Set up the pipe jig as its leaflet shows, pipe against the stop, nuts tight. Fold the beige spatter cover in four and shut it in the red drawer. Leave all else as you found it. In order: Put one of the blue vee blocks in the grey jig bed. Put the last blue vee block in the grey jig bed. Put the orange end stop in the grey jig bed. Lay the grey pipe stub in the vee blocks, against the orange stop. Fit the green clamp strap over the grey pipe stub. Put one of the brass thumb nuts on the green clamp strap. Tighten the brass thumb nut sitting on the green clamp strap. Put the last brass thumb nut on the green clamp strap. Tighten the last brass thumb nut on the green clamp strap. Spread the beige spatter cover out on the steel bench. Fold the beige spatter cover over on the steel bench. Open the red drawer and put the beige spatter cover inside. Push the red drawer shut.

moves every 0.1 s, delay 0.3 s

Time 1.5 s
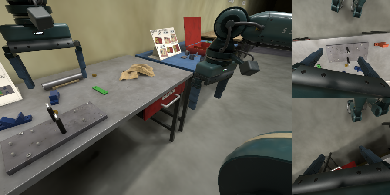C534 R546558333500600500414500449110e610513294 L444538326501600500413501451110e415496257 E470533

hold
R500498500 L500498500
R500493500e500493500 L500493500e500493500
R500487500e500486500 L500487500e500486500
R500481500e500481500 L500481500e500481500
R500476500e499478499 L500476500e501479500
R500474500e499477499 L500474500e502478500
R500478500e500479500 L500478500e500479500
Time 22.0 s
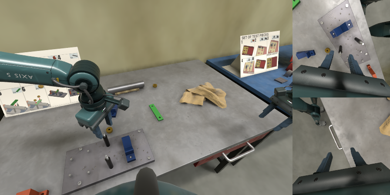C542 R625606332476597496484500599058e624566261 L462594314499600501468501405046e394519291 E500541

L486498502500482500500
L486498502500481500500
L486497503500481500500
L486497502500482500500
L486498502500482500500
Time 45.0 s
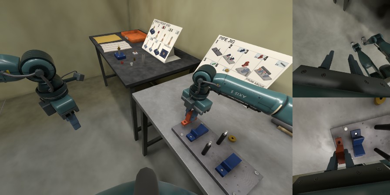C542 R548611342499600499549500413020e604561292 L437590318501600500576499435046e377521273 E500541

R500504500
R500504500
R500505500
R500505500
R500505499
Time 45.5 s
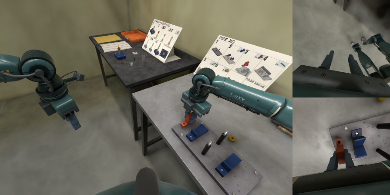C542 R548614342499600499549500413020e604563292 L437590318501600500576499435046e377521273 E500541

R500504500
R500503500
R500499500500500500500
hold
hold
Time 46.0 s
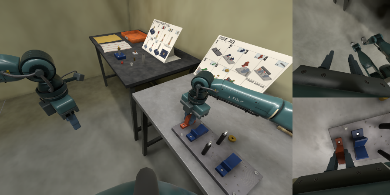C542 R548616342499600500549500413020e604563292 L437590318501600500576499435046e378521274 E500541

hold
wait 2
R500500500500500500514
R500500500500500501500
hold
hold
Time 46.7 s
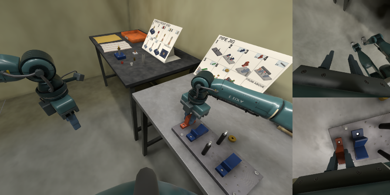C542 R548616342499600500549500413025e604563291 L437590318501600500576499435046e377521273 E500541

hold
R501491500
R501478500499500500534
R502464500
R506457500
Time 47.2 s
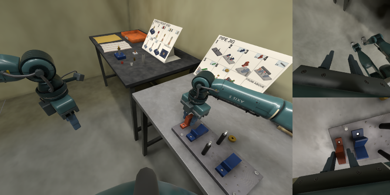C542 R548614342499600500549501413034e604563291 L437590318501600500576499435046e377521273 E500541

R518466499502506500500
R532483498503513500500
R543497497503517500500
R548503497503518500500
R549504498504518500500
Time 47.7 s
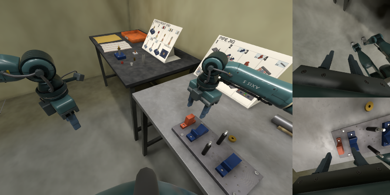C542 R555598342498600502541503409068e610556289 L437590318501600500576499435046e378521273 E500541

R549504497504518500500
R549504497504518501500
R550505497504517501500
R550505497504517500500
R549504497504518500500
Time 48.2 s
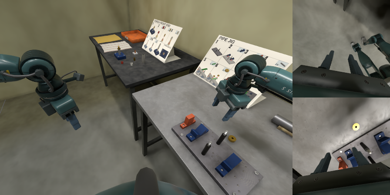C542 R581600340499600509508509401068e623554273 L437590318501600500576499435046e377521273 E500541

R549504497504518500500
R550504497504518499500
R550504497504518498500
R551504497503517498500
R551504496503517497500
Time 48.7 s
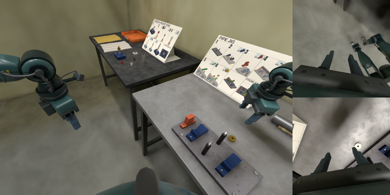C542 R608602339504599516475517404068e630550258 L437590318501600500576499435046e377521273 E500541

R551504496503518497500
R550504496503518497500
R550503496503518497500
R550503496503517497500
R551504496503517497500
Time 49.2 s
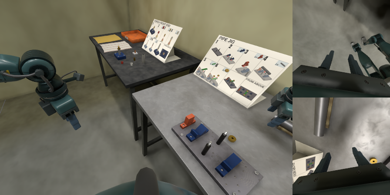C542 R636604337514597519446523419068e632548251 L437590318501600500576499435046e377521273 E500541

R551504496504518497500
R550503496504518496500
R544502496503515497500e499500509
R535502497502512498500
R522501498501508498500
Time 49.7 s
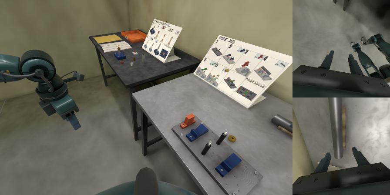C542 R663606335525595518424531442068e632548251 L437590318501600500576499435046e377521273 E500541

R509501499
hold
hold
hold
hold
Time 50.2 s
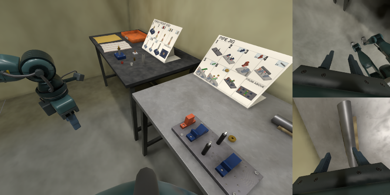C542 R673607334529594517419533452068e631548254 L437590318501600500576499435046e378521273 E500541

R496506496
R492512492500501500500
R492516491
R495519494
R497520497
R498518499
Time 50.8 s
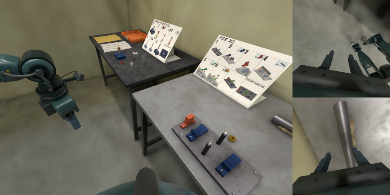C542 R671611331530594516418534453068e632548251 L437590318501600500576499435046e378521273 E500541

R499515500
R500511500
R500506500
hold
R500500500
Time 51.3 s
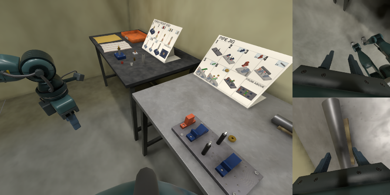C542 R670620331529594516418534453068e631550252 L437590318501600500576499435046e377521273 E500541

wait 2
R501501500
R501502500500500500460
R500502500500500500460
R500501500500500500460
R500500500500500500460
R500500500500500500460
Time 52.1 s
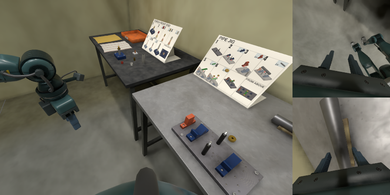C542 R670621330529594516418534453057e631551252 L437590318501600500576499435046e377521273 E500541

R500500501501500500490
R500500501500500500490
R500500501500500500490
hold
hold
